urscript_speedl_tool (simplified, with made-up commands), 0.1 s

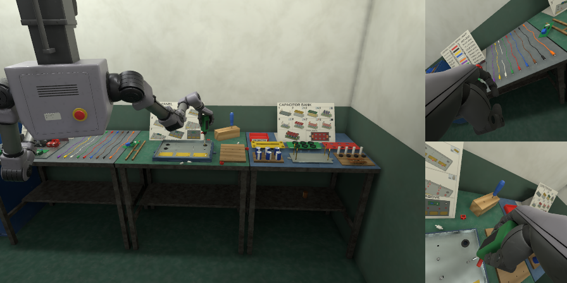R -61 608 1682, -4 100 2, 72 1 70, 35, tips 16 20 124, 23 71 126, 5 71 125, -13 69 121, -32 65 109. L -929 592 1362, 0 100 0, 20 0 -98, 6, tips 16 -31 108, 22 -61 109, 5 -43 74, -11 -40 66, -27 -38 60. Base. Camera 1599, 0 40 92, 100 1 0

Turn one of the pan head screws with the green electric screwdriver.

right: speedl(in_tool([0.004, 0.001, 0.019, 0.00, 0.00, 0.00]), a=5)
right: rq_move(201)
right: set_thumb([0.000, 0.000, 0.000])
right: set_index([0.000, 0.000, 0.000])
right: set_middle([0.000, 0.000, 0.000])
right: set_ring([0.000, 0.000, 0.000])
right: set_little([0.000, 0.000, 0.000])
left: speedl(in_tool([0.000, 0.000, 0.000, 0.00, 0.00, 0.00]), a=5)
left: rq_move(239)
left: set_thumb([0.000, 0.000, 0.000])
left: set_index([0.000, 0.000, 0.000])
left: set_middle([0.000, 0.000, 0.000])
left: set_ring([0.000, 0.000, 0.000])
left: set_little([0.000, 0.000, 0.000])
set_base([0.000, 0.000, 0.00])
